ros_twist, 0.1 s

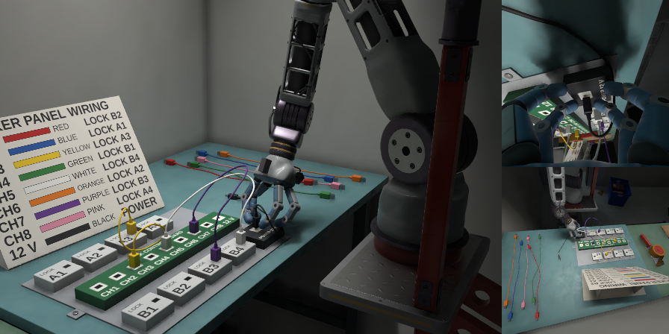R 632 -8 27, 4 47 -88, -97 22 8, 46, tips 18 -30 130, 18 32 130, -18 20 146, -18 -20 146. Base. Camera 50 986 533, 50 -81 -31, -85 -53 1

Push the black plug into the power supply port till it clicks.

twist: {linear: {x: -0.005, y: 0.003, z: 0.065}, angular: {x: -0.01, y: -0.19, z: 0.00}}
gripper: {position: 0.046}
thumb: {thumb_x: 0.000, thumb_y: 0.000, thumb_z: 0.000}
index: {index_x: 0.000, index_y: 0.000, index_z: 0.000}
middle: {middle_x: 0.000, middle_y: 0.000, middle_z: 0.000}
ring: {ring_x: 0.000, ring_y: 0.000, ring_z: 0.000}
cmd_vel: {linear: {x: 0.000, y: 0.000}, angular: {z: 0.00}}
